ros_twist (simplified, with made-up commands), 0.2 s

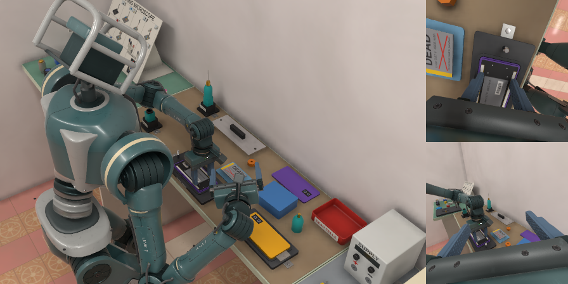R 300 -289 275, 58 81 -7, 81 -56 20, 110. L 348 -54 37, 0 0 -100, -100 0 0, 52. Base. Camera -321 -1067 1203, 44 63 -64, 82 -57 0

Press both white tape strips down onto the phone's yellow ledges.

right_twist: {linear: {x: 0.000, y: 0.000, z: 0.000}, angular: {x: 0.00, y: 0.00, z: 0.00}}
right_gripper: {position: 0.110}
left_twist: {linear: {x: -0.002, y: -0.036, z: -0.061}, angular: {x: 0.00, y: 0.00, z: 0.00}}
left_gripper: {position: 0.052}
cmd_vel: {linear: {x: 0.000, y: 0.000}, angular: {z: 0.00}}
